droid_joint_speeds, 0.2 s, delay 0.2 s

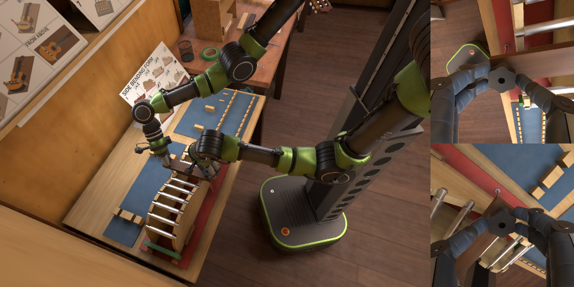R joints -10 40 44 36 -86 85, 671 -58 1021, 2 -6 -100, 21 -97 7, 31, tips 0 -27 145, 12 22 147, -12 22 146. L joints -20 7 95 17 -70 151, 521 33 1022, -5 5 -100, 67 -74 -7, 31, tips 0 25 146, 12 -23 147, -12 -22 147. Torso joints 841. Base. Camera 483 480 1846, -1 -56 -83, -98 17 -10

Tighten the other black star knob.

[0.02, -0.57, 1.04, 0.13, 0.67, 1.65, 0.90, 0.000, 0.097, -0.039, 0.000, -0.080, -0.029, 0.000, -0.075, -0.027, 0.21, 0.09, -0.12, 1.13, -0.46, -1.99, 0.90, 0.000, -0.014, -0.006, 0.000, 0.014, -0.005, 0.000, 0.013, -0.005, 0.000, 0.000, 0.000, 0.00]
